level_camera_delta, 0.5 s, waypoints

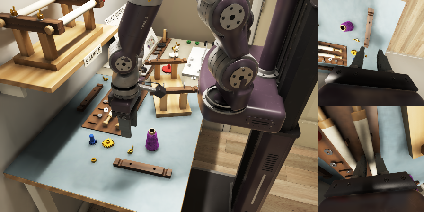R -111 677 861, -8 97 -24, 96 0 -29, 28. L -79 499 523, 0 100 -1, -26 0 -97, 38. Base. Camera 700, 1 63 78, 100 -1 0

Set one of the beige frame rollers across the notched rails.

R502479501500499500472 L500500500 B500500500
